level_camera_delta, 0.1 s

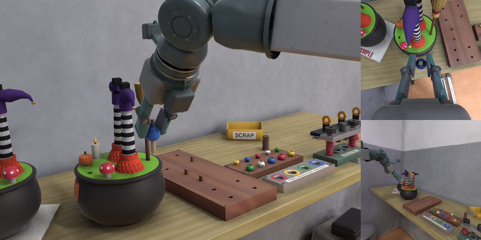R -51 170 644, -30 76 57, 88 0 47, 22. Camera 1152, -1 24 97, 100 3 0

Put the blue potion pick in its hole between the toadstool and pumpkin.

R433494490500500500478
